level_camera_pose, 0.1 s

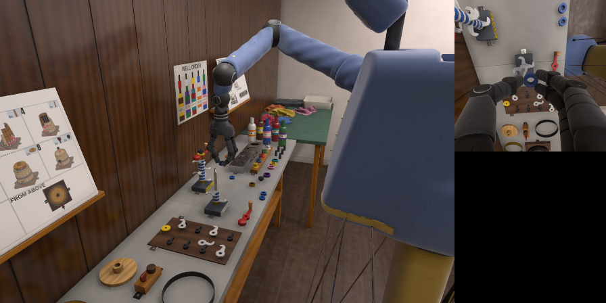R -29 487 1155, 1 100 1, 88 0 -48, 20, tips 0 -23 176, 15 19 178, -15 20 178. Base. Camera 736, 0 36 93, 100 1 0
R493622539501600501588500452020t500500500i500500500m500500500 B500500500

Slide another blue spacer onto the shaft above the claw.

R488623534500600500586500449005t500505499i500497499m500497499
